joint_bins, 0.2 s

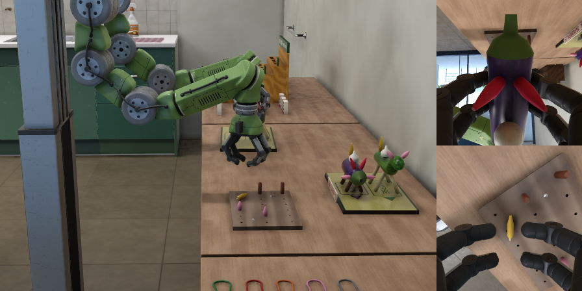R joints 6 -5 43 75 120 148 146, 492 -243 105, 0 0 -100, 84 -54 0, 24, tips 18 -20 131, 18 20 131, -18 20 130, -18 -20 130. L joints 5 6 31 68 110 -129 -126, 531 19 202, -1 -88 -47, 100 -4 6, 39, tips 18 27 146, 18 -28 146, -18 -30 146, -18 29 146. Torso joints 784. Base. Camera 357 -1936 646, 3 96 -27, 100 -3 0

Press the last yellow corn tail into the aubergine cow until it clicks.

129 135 107 133 143 109 150 50 128 128 128 128 128 128 128 128 128 128 128 128 128 128 128 128 128 128 128 48 128 128 128 128 128 128 128 128 128 128 128 128 128 128 128 128
